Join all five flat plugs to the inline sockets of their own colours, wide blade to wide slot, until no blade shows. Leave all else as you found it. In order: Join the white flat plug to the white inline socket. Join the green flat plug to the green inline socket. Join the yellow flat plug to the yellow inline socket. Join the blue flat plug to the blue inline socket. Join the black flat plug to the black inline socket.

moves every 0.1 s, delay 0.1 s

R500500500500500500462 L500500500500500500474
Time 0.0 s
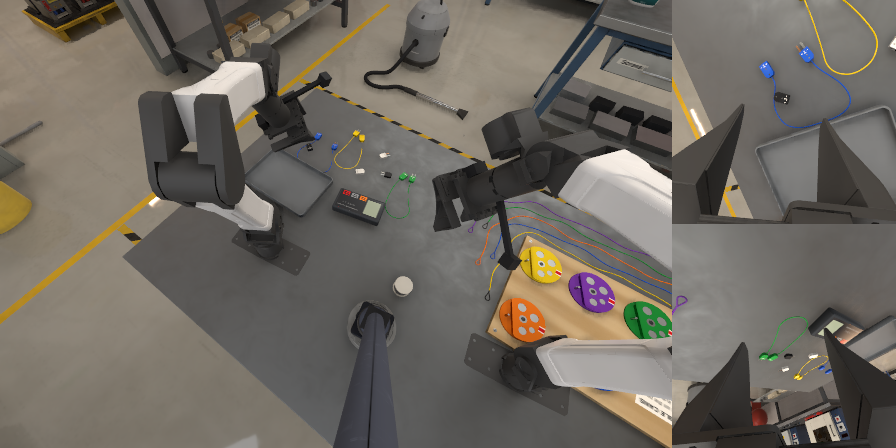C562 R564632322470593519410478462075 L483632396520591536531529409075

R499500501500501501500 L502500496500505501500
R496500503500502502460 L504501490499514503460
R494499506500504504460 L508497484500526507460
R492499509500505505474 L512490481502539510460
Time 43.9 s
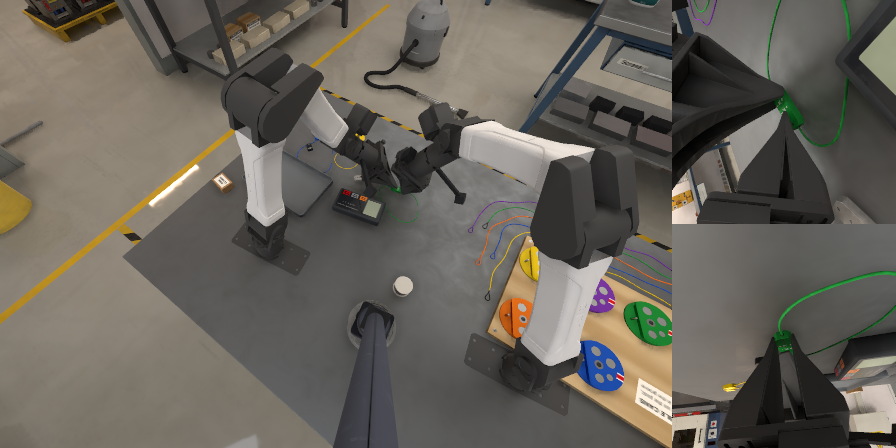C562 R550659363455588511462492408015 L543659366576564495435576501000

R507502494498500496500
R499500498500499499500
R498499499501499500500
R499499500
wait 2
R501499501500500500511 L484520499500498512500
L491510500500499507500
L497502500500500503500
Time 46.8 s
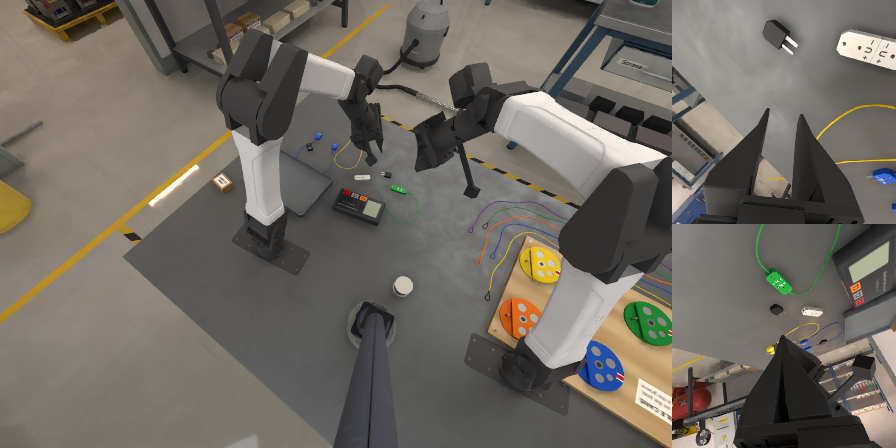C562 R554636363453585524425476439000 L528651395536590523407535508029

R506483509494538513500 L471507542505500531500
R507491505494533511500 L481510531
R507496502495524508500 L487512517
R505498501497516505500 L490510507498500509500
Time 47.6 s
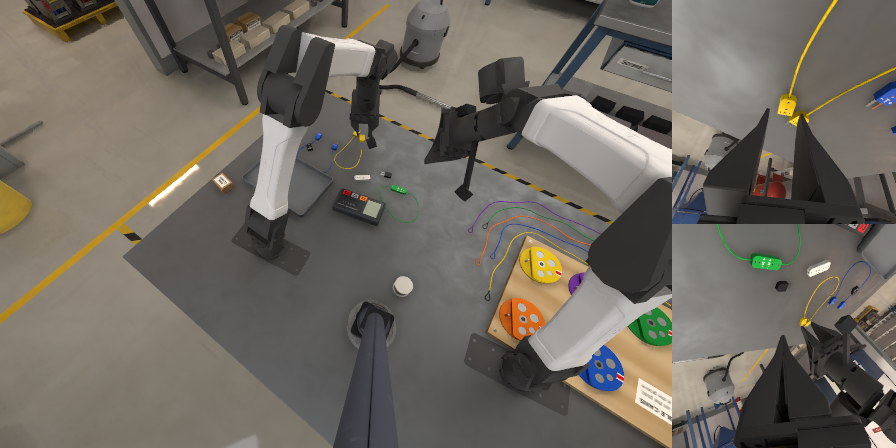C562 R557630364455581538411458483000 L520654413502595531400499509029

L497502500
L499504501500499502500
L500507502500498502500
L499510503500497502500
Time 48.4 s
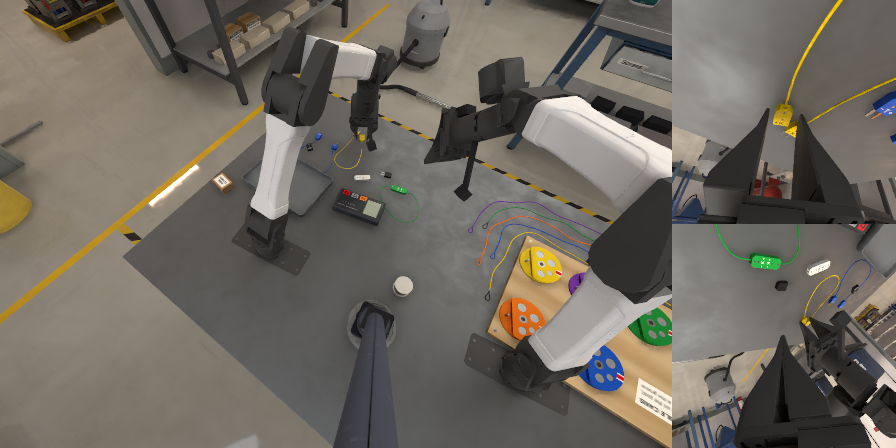C562 R557631364455581538411458484000 L519658413499596529400497507029

hold
L500502503
L500501503501499501471
L499501502
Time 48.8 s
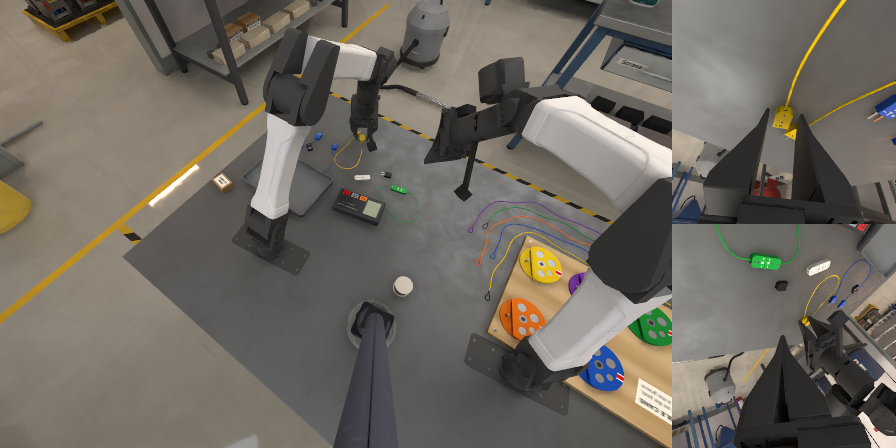C562 R557631364455581538411458484000 L520658413498596529400496506029

hold
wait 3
L497498498499497501500
L496496494498494502500
L498490489497485502500
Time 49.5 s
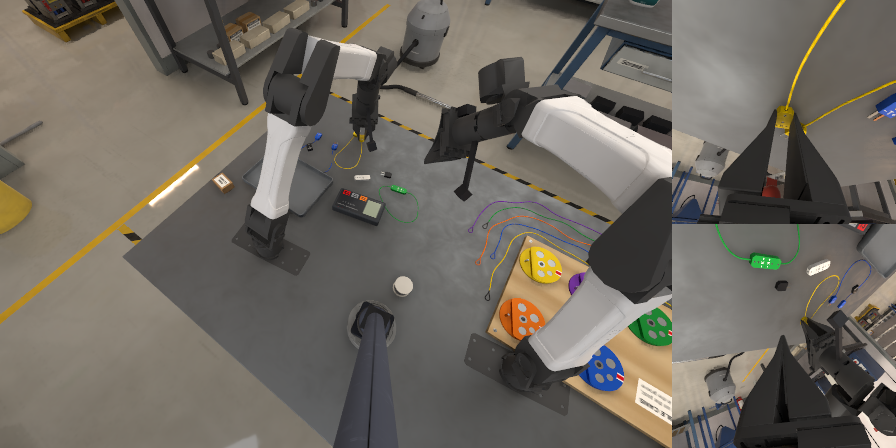C562 R557631364455581538411458484000 L519658414498596529400496506015

L503486485496474502500
L511486481497461501500
L520490477497451501500
L525496475498444502500
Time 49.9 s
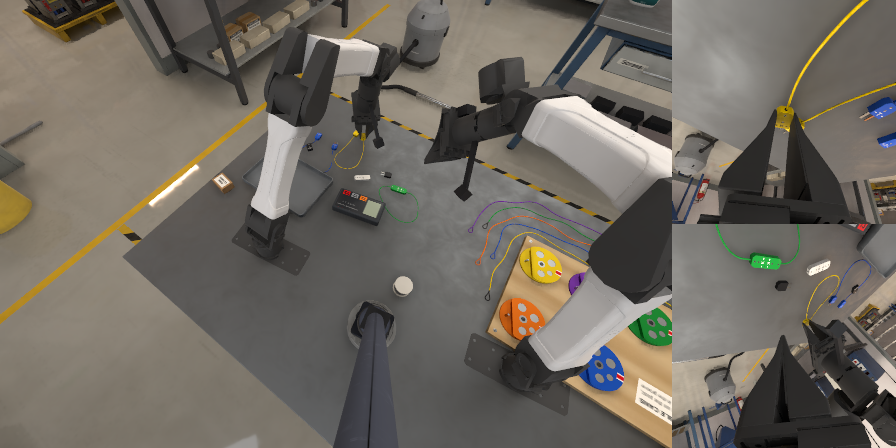C562 R557631364455581538411458484000 L522654412494596527400497491015

L527499475500440503500
L525501478503441504500
L523502480505444505500
L520504485505455505500
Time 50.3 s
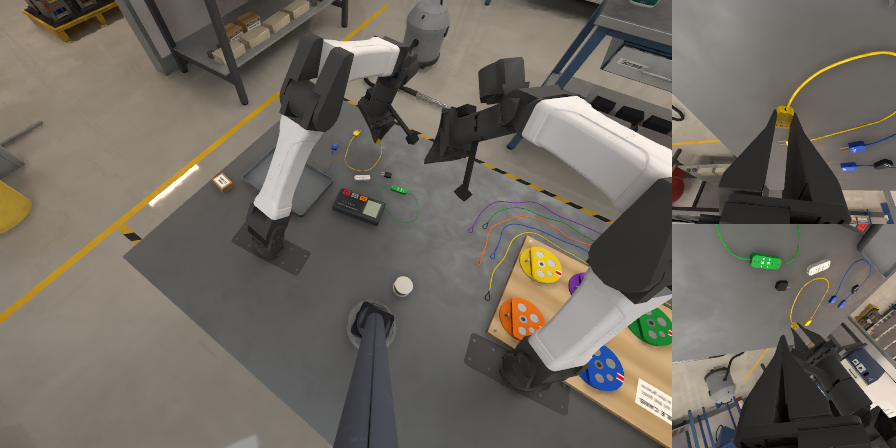C562 R557631364455581538411458484000 L532653406484596521415497447015

L517507489505467505500
L510512493503479505500
L503515496501488505500
L499514498
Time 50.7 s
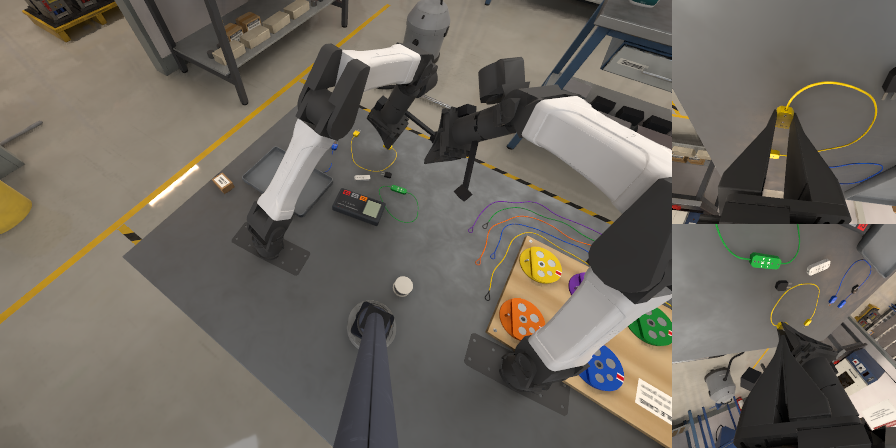C562 R557631364455581538411458484000 L539655402474595517438498421015

L497511500499496503500
hold
L498504501500499502513
L498503500500499501500
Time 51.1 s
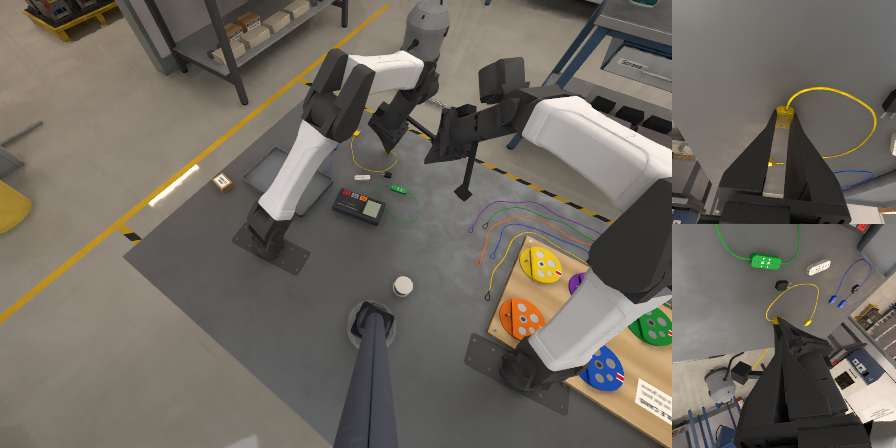C562 R557631364455581538411458484000 L539658401471595515443496418015

hold
hold
L499502501
hold
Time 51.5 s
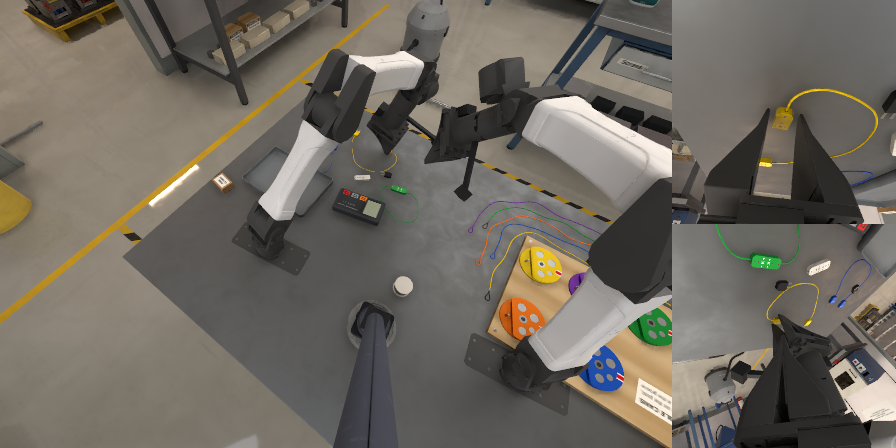C562 R557631364455581538411458484000 L539658401471594515443495418028

hold
hold
hold
hold
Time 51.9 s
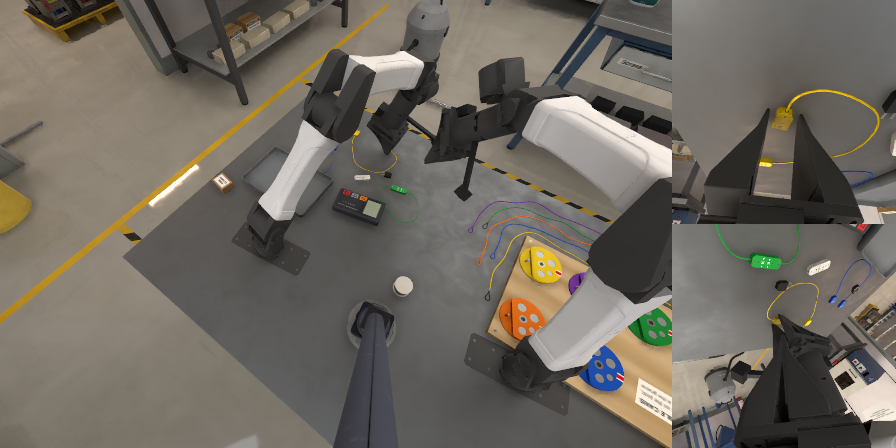C562 R557631364455581538411458484000 L539658401471594515443495418028

R499494506501506504500 L499499499499501501500
R498490509500512508500 L499495498498504500500
R500488513499522513500 L505489502498514496500
R502488517498530517500 L509485508499525492500
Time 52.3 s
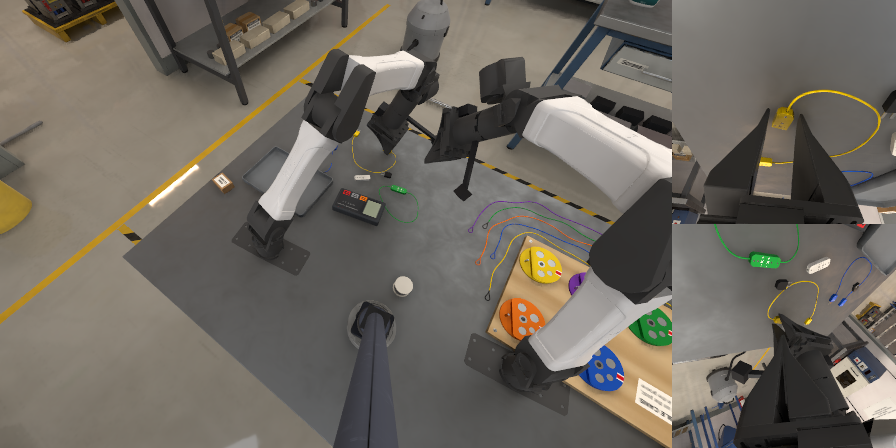C562 R557630365455580539411457486000 L539658401471595515442495418028

R500494526497537522500 L508483515500538488500
R496500537496540525500 L502484521502549486500
R490507549496540527500 L493488525505557487500
R486513557497539527500 L486490527508562489500
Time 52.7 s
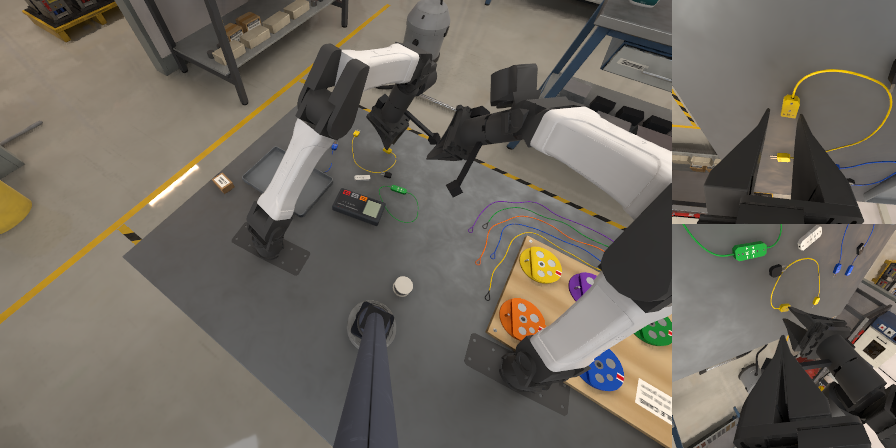C562 R558630368455576548418444513000 L539654403481596519425499434028

R483522559497535525500 L482490530513564491500
R482527558497531523500 L479490532518565494500
R480529558497527521500 L476489534522564497500
R478530557498523518500 L474489534525563499500
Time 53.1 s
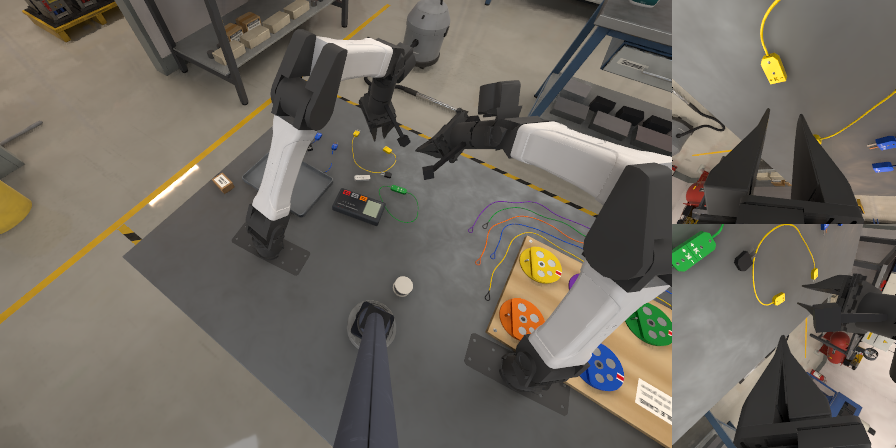C562 R553638381456570557441430540000 L531652409501596528402507480028

R477529554499519515500 L472493531525556502500
R478529547499514512500 L471497525523548503500
R482527536499510509500 L476503520517535504500
R487524526 L484506515511524503500
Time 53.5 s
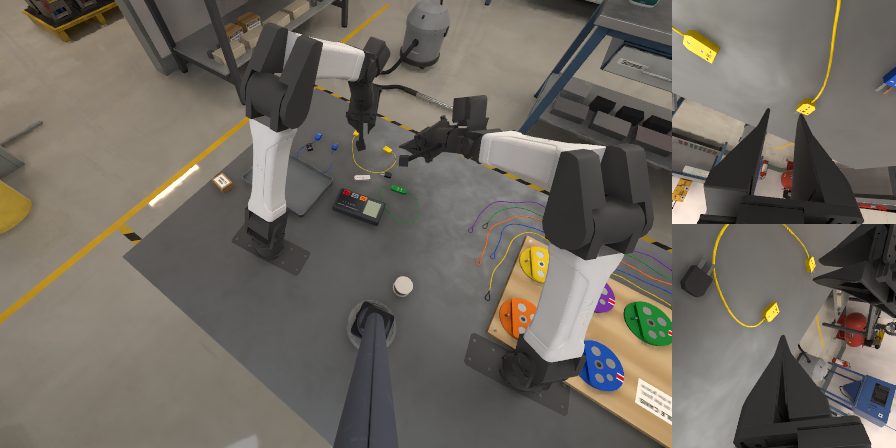C562 R546649395457566561460425553000 L519652414517590540405505530028

R492517516500504503500 L493507512
R496509511 L499506509504509501500
R498503508501502501500
hold
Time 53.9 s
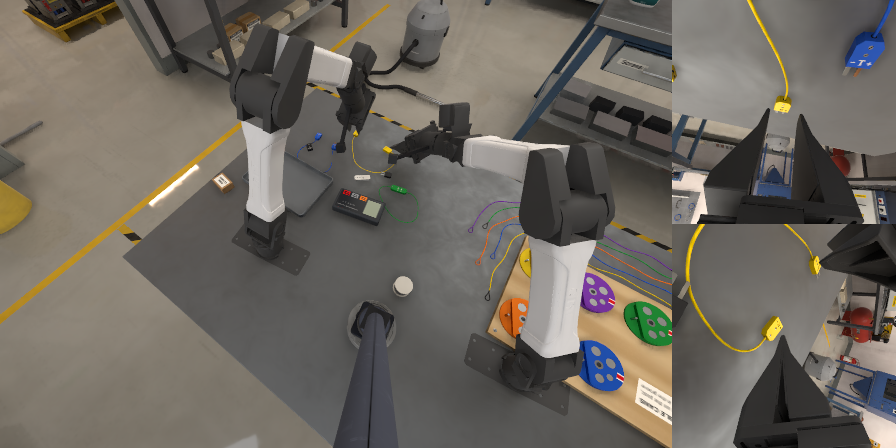C562 R543656401457565562465424556000 L514654417522588543412499547028

hold
hold
R504501500500500498500 L499501494497509503500
R508502497500500496500 L497501486494517508500
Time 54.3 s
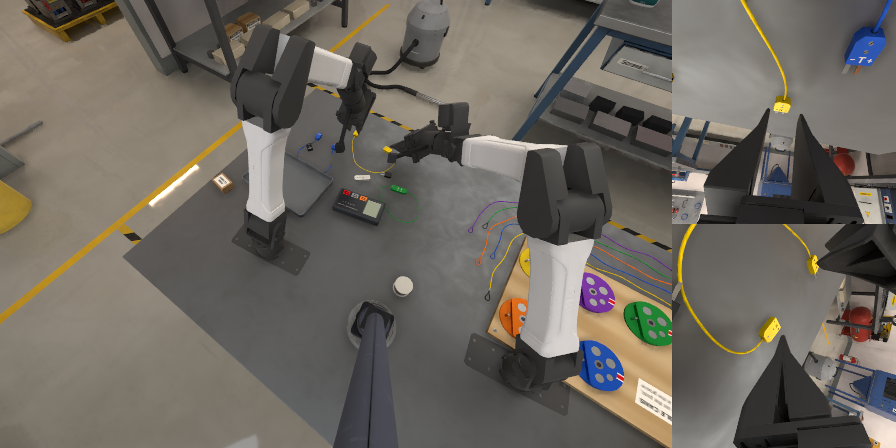C562 R543656401457565562466424555000 L515655418522587543413498549028

R516500494500499493500 L499495480492530514500
R524498490500499491500 L503489475491541518500
R532495488501499489500 L512484476492551519500
R537494487501500488500 L517483477493557519500
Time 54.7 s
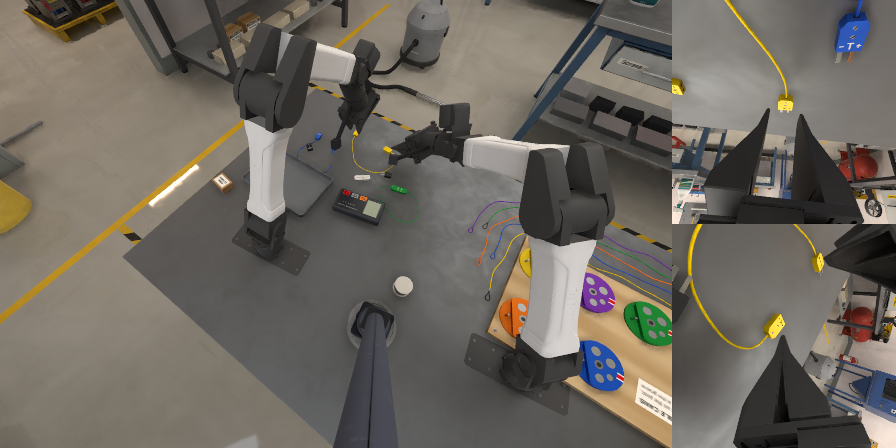C562 R546656400459566562463425555000 L516652416523590537423493564028

R538494486500499488500 L520487477493561518500
R539494486500499488500 L520492476492563517500
R539494485499499488500 L520495475492564516500
R540494484499499488500 L520497474492564514500
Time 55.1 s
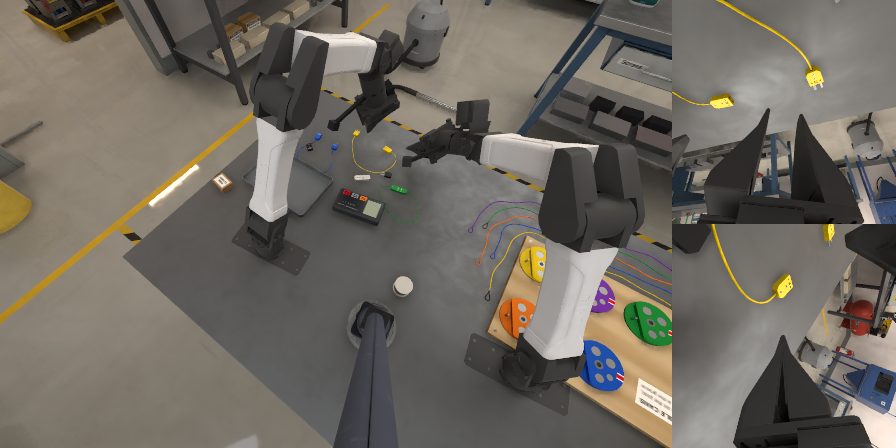C562 R556653397465569564457428554000 L524647412524594523466486593028

R540494483499499488500 L522500476492565511500
R540494483498499488500 L525503478493564509500
R539494483498499488500 L525510480493560507500
R538494483498499489500 L524516480493553505500
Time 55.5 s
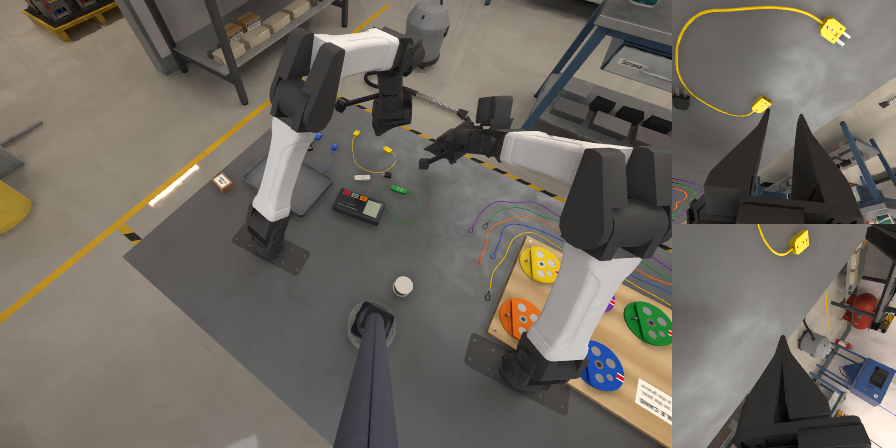C562 R568651394472572564450432554000 L532645407521598506524489596028

R536493484498499490500 L519521483493541504500
R533493487499499491500 L514523487493529503500
R525494490 L509519491
R517495493499500495500 L505513494496510502500
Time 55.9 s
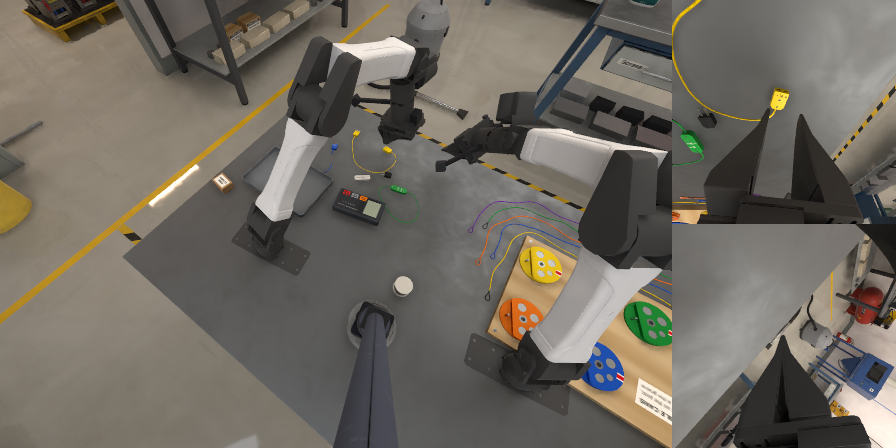C562 R579648390479574564445437555000 L539651403516598492563496578028

R509498495499500497500 L503508496
R505499496 L502504497
hold
hold
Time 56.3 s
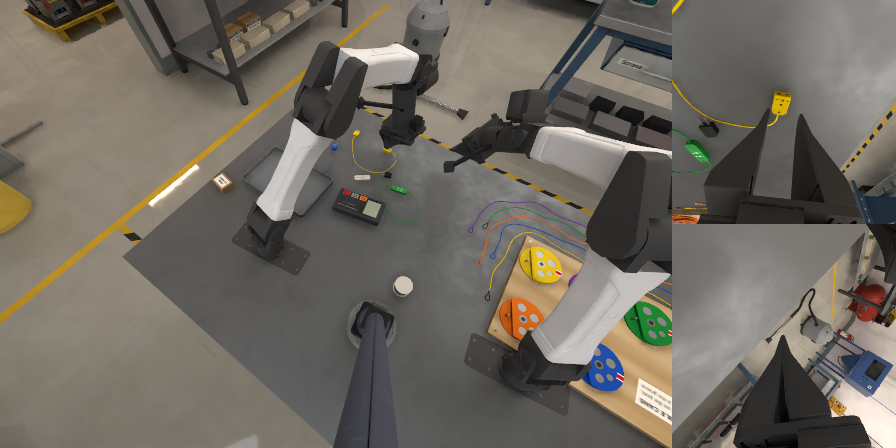C562 R583647389481575564443439555000 L540654402513598489568499573028

L501505496499500501500
L501509494498499502500
L502513494
L501514496498499502500
